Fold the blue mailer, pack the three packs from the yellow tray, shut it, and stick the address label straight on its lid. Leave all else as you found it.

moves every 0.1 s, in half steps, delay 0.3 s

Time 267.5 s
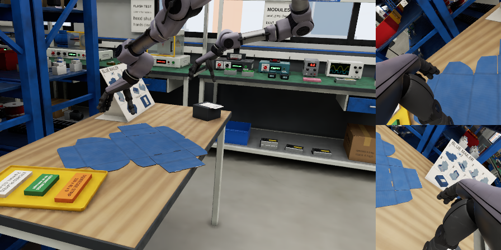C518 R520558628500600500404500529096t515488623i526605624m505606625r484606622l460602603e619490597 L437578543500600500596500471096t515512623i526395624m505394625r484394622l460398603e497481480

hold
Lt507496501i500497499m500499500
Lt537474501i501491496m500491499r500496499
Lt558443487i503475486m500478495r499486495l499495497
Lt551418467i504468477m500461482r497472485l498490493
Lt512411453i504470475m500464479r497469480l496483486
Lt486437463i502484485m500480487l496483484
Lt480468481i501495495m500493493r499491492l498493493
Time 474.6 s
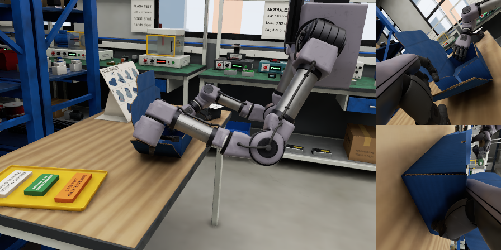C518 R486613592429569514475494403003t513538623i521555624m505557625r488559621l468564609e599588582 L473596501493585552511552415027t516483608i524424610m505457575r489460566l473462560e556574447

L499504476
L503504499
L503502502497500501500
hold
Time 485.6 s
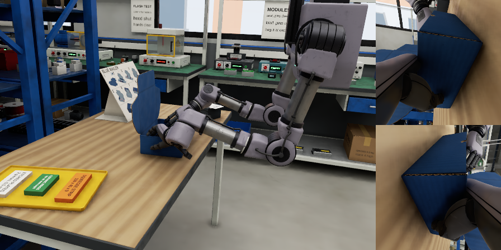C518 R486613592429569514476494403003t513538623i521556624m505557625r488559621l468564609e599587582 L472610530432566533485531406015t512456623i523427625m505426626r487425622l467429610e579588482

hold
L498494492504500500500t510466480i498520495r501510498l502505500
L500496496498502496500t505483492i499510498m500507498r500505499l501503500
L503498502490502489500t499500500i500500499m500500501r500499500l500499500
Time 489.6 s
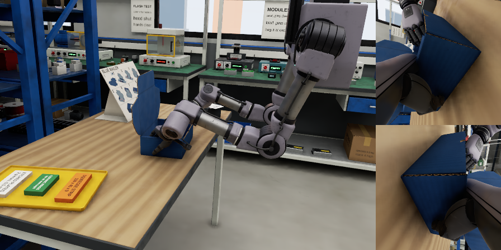C518 R486613592429569514476495403003t513539623i521556624m505558625r488559621l468564609e599587582 L474615531447582520486515402013t512460623i522432624m505431625r487431621l467432609e574586491

L499494483525506501500t510461476i498519493m500513495r500505499l500503499
L498494487524502503500t509463478i499517494m500513495r500506499l500504499
L498494487522500502500
L497492486524502503500t510463477r500505499l500503500
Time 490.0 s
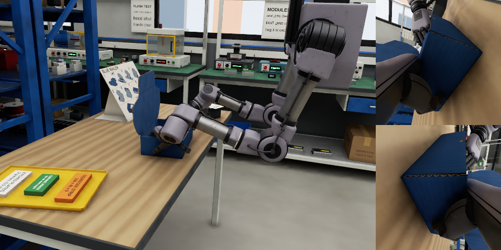C518 R486613592429569514476494403003t513539623i521556624m505558625r488560621l468564609e599587582 L475614530449581529486526404009t511458622i522435624m505433625r487430621l467428610e573586485

L495490485524502503500
hold
Lm500510496r500506498l500503500
hold
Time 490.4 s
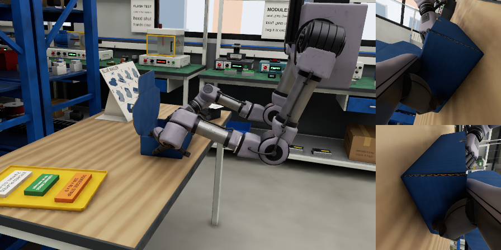C518 R486613592429569514476494403003t513539623i521556625m505558625r488560622l468564609e599587582 L474614530450579537488536407007t510459623i522438623m505435625r487430622l466425609e572587480

hold
L500488488509506505500
L501488491499506506500
L501490494493508507500
L502492497493506507500
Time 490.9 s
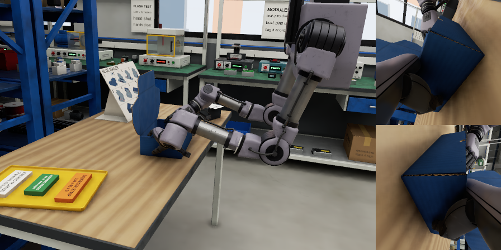C518 R486613592429569514475494403003t513539623i521556625m505558625r488560622l468564609e599587582 L474614530450578537489536407007t510459623i522438623m505434625r487430622l466423609e573587480

L503494499490504508500
L503496502489504507500
L503498502494502506500t508464478i499516494m500513495l500503500
hold
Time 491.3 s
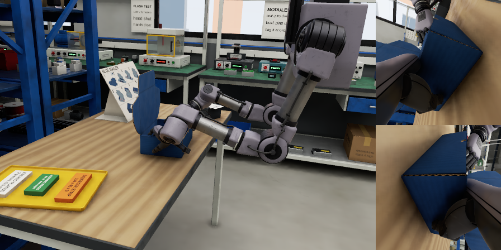C518 R486613592429569514476494403003t513539623i521556625m505558625r488560621l468564609e599587582 L474613530448580530487527405005t512457622i522437623m505435625r487431621l466425609e573586484

hold
hold
L506504509502500508500
L507510511501500510500
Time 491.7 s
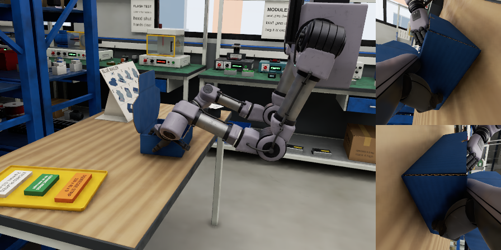C518 R486613592428569513476494403003t513539623i521556625m505558625r488559621l468564609e599587583 L474613529448581525485520403003t512455622i522438623m505435625r487432621l466426609e572586487

L509514512499500509500
L507514511498500508500
L505514510i499517494l499502500
L506516509r500504499l500503500
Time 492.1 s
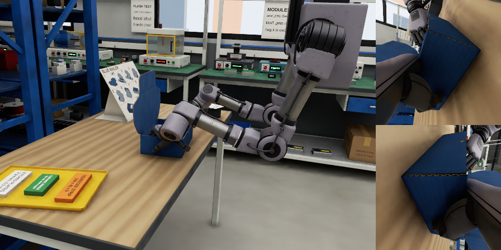C518 R486613592429569514476494403003t513539623i521556625m505558625r488559621l468564609e599587583 L474613530446581525485520403003t512455622i522438623m505436625r487432621l466427609e573586487

L506516509t509464477i499515494m500511495l500503500
hold
hold
R501510498500496504500t504521491i499490496m500493497r500497499 L509504508t505480491i499508498m500506498r500502500l500501500
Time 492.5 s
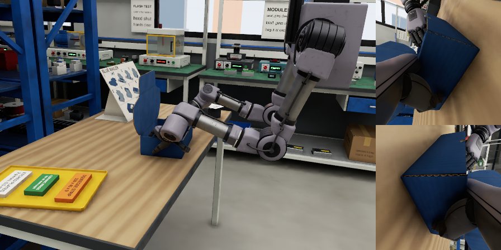C518 R485613592429569514476495403003t513538623i521555624m505557625r488559621l468564609e599587583 L474614530446581524484519403003t512455622i522438624m505436625r487432621l467428609e573586487

R496494495498496503500t500501500i500499500m500499500r500500501 L509494508t500501500i500500501m500501500r500501500l500499500
R494492494t500500499i500501500m500501500r500501500l500501500 L508494510i500499500m500499500r500499500
R495496497499498506500t500501499i500502500r500502500 L502496508
Rt500502499i500502500m500502500l500502500 Lt500498499i500498500m500498500r500497500l500498500
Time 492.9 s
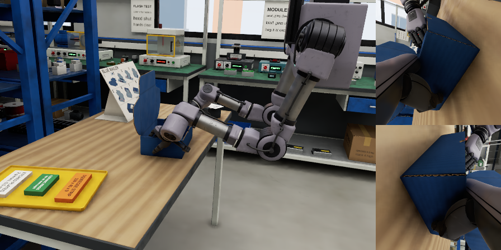C518 R485613592429569513477494403004t513537623i521555624m505557625r488559621l468564609e599587583 L475614530446581524484518403004t512456623i522438624m505436625r487433621l467429609e573586488

Ri500502500m500502500r500502500l500502500 Li500498500m500498500
Rt501499499i500505500m500505500r500505500l499505500 Lt501502499i500495500m500495500r500495500l499495500
R501494498497500498500t502495500i501509501m500508500r499508500l498508500 L502494501t502512500i501490501m500492500r499492500l498493500
R508468498486498492500t503490500i501512501m500511500r499511500l498511501 L507462497507500500500t504518500i501490501r499492500
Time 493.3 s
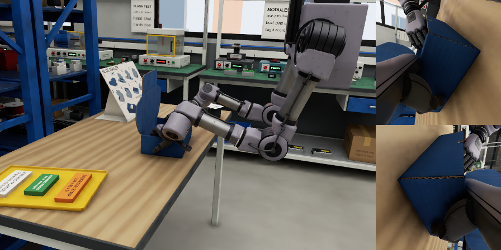C518 R485612592427567512478493403010t512533624i521557624m505559625r488561622l468565609e598587584 L475613531444579524484518403010t511460623i522436624m505435625r487431621l466427609e574586489

R515438502476496485500t502490500i501510501 L510428495512500500500t504518500r500495500
R518424504469496481500t501494500r500504500l499504500 L513414489515498498500t502508501m500499500r500499500l500501500
R519428507467496482500r500499500 L512422484516498493500t500501501i500500501m500502500r500502501
R520442521468500480500t500500501l500499500 L507440469517496484500i500501501l501502500
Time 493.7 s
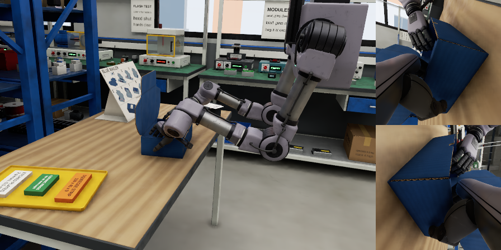C518 R486607591430571507478487403027t515526624i522567625m505568625r487570622l466575609e598587585 L476607531444578527484521404031t514473623i523427625m505427625r487423621l465420609e575587488

R518458539471504478500r500499500l500498500 L500460458517496475500i500502500m500502500r500503500l500502500
R518464551471506478500l501497500 L497470451517494473500i500503500r500503500l501503500
R520466552471506478500l501497500 L496472449517494473500i500503500r500503500
R520468552471506478500l501497500 L501472449518494471500r500503500l501503500
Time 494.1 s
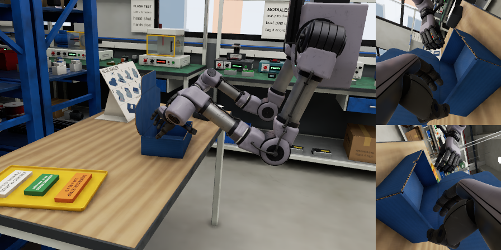C518 R491593594440579489476469408034t515522624i523571626m505571625r487571622l466577609e596586599 L479592526450579534489533406035t515478624i523426626m505428625r487424622l465422609e573587480

R516470547473506479500 L499474452515494472500l501503500
R510482530483504485500 L497484470509496482500r500502500l501503500
L499494490l501503500
hold
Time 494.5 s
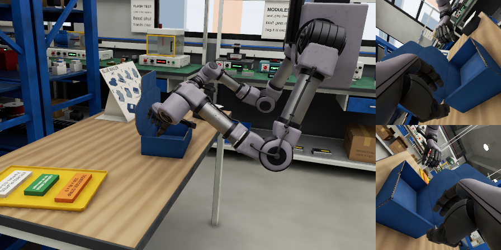C518 R495586604453585474465455418034t515522625i523571626m505571625r487571622l466573609e598581619 L479586516465584542502546411033t515477624i523429626m505429625r487427622l466425609e568584460

Ll500501500
hold
R499500502
L497502501
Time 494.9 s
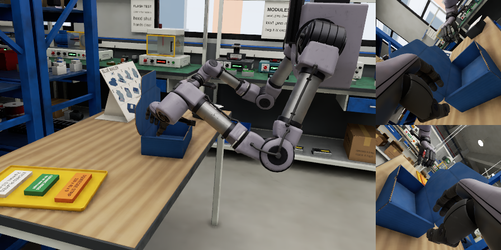C518 R496585607457585470462453420034t515522625i523571626m505571625r487571622l467572609e599578625 L479584513469584544505548412033t515477624i523429626m505429625r487429622l467428609e566581454

R500500500
L497500501
hold
hold
hold
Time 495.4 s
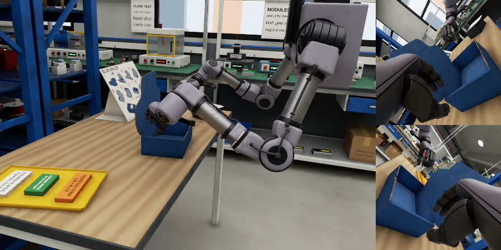C518 R496585607457585470462453420034t515522625i523571626m505571625r487571622l467572609e599578625 L478585513469584544505548412033t515477624i523429626m505429625r487429622l467428609e566581454

L497492447505482489500t500503500i500497500m500497500r500497500l499497500
L494486391507462476500t500507500i501493500m500493500r499493500l499493500
L490484363507454474500t500510500i501490500m500490500r499490500l498491500
L484486366504452474500t500511500i501489500m500489500r499489500l498490500
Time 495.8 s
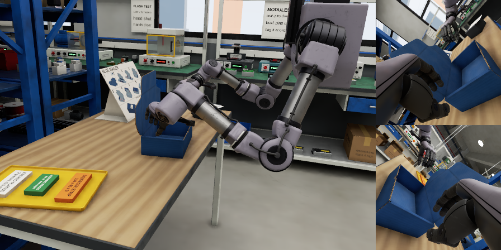C518 R496585607457585470462453420034t515522625i523571626m505571625r487571622l467572609e599578625 L478584513469584544507548413033t515477624i523429626m505429625r487429622l467428609e566581454

L477488373500450477500t500512500i501489500m500489500r499489500l498490500
L476490375496450479500t500512500i501489500m500489500r499489500l498491499
L474492374495450481500t500509500i501492500m500492500r499491500l499493499
L472494373495450481500m500495500
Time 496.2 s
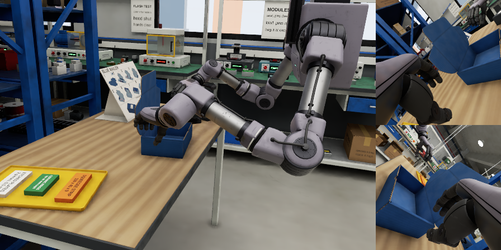C518 R496585607457585470462453420034t515522625i523571626m505571625r487571622l467572609e599578625 L475581484472589537545546423055t515488624i524418626m505417625r486417622l464417609e572569425

L472494373493448481500
L472496373491446480500
L477500373492446483500
L480502368492444483500
